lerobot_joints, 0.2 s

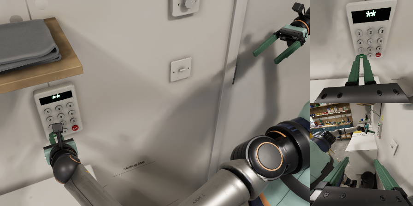R joints 60 32 -18 112 -65 88 -9, 358 -55 1249, -12 91 -39, 98 4 -20, 80. L joints 122 108 -120 88 -61 26 -41, 471 624 1085, 94 1 -34, 1 -100 0, 9. Torso joints 386. Camera -270 638 1752, 71 -33 -62, -43 -90 -1
{"right_j1.pos": 59.5, "right_j2.pos": 31.8, "right_j3.pos": -18.3, "right_j4.pos": 111.6, "right_j5.pos": -65.4, "right_j6.pos": 87.7, "right_j7.pos": -8.7, "right_grip.pos": 100, "left_j1.pos": 121.9, "left_j2.pos": 108.3, "left_j3.pos": -119.9, "left_j4.pos": 88.2, "left_j5.pos": -61.2, "left_j6.pos": 26.3, "left_j7.pos": -41.3, "left_grip.pos": 12, "t1.pos": 386.1}

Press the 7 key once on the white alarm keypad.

{"right_j1.pos": 59.5, "right_j2.pos": 31.8, "right_j3.pos": -18.2, "right_j4.pos": 111.7, "right_j5.pos": -65.4, "right_j6.pos": 87.7, "right_j7.pos": -8.7, "right_grip.pos": 100, "left_j1.pos": 118.4, "left_j2.pos": 113.4, "left_j3.pos": -112.1, "left_j4.pos": 92.6, "left_j5.pos": -64.7, "left_j6.pos": 30.6, "left_j7.pos": -38.6, "left_grip.pos": 62, "t1.pos": 386.1}
